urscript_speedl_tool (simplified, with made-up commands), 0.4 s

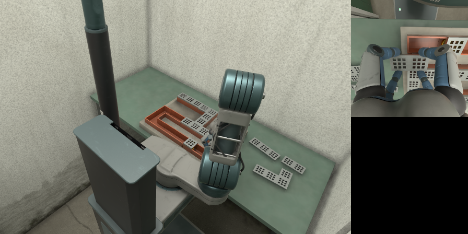R 232 761 680, 1 100 0, -9 1 100, 68, tips 0 -44 157, 43 0 157, 0 43 157, -43 0 157. Base. Camera 857, 4 66 75, 100 -6 0

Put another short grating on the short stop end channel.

speedl(in_tool([0.116, 0.006, 0.003, 0.00, 0.00, 0.04]), a=5)
rq_move(171)
set_thumb([0.000, 0.000, 0.000])
set_index([0.000, 0.000, 0.000])
set_middle([0.000, 0.000, 0.000])
set_ring([0.000, 0.000, 0.000])
set_base([0.000, 0.000, 0.000])
